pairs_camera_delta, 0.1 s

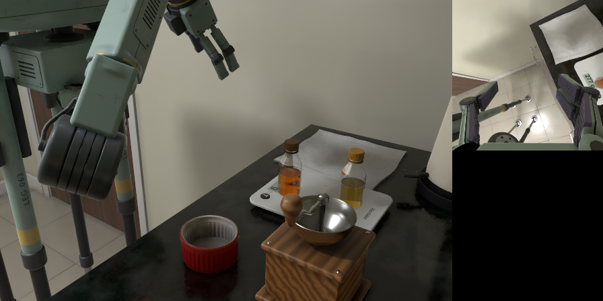R -26 -186 867, 32 56 77, 55 56 -63, 98. Camera 434, -1 -91 -42

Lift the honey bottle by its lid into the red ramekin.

position x=+17 y=+10 z=-31 rotation rx=-2.4 ry=+7.1 rz=+3.8 grip=-22
